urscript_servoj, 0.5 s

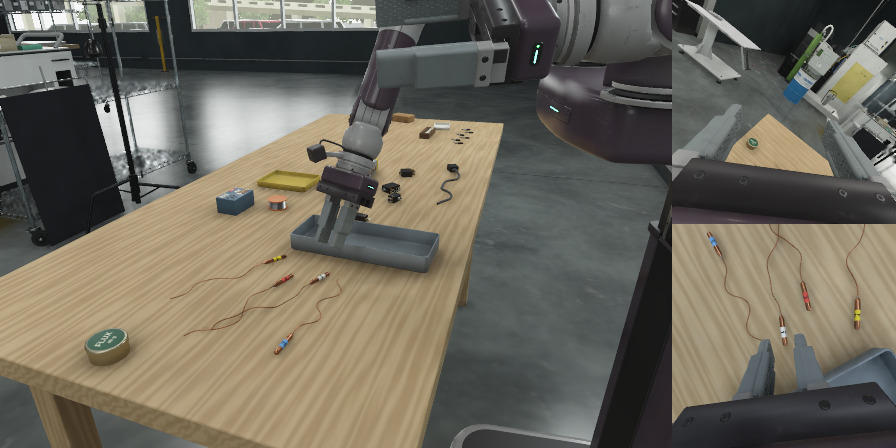R joints -28 60 22 78 112 15 40, 491 102 71, 25 41 -88, 86 -51 1, 26. L joints 66 -6 50 126 -60 -81 -148, 362 400 414, 99 12 -7, 14 -90 41, 94. Torso joints 871. Base. Camera 315 827 431, 20 -89 -41, -98 -21 -2
servoj([-0.4872, 1.0524, 0.3789, 1.3691, 1.9477, 0.2651, 0.6896]) # right
rq_move(185) # right
servoj([1.1568, -0.1031, 0.8725, 2.2013, -1.0502, -1.4142, -2.5762]) # left
rq_move(0) # left
set_torso([0.871])
set_base([0.000, 0.000, 0.0000])

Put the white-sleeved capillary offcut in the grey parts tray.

servoj([-0.5073, 1.1468, 0.3129, 1.3223, 1.8997, 0.2475, 0.7639]) # right
servoj([1.1567, -0.1014, 0.8719, 2.1993, -1.0502, -1.4129, -2.5750]) # left
set_base([0.000, 0.000, -0.0002])
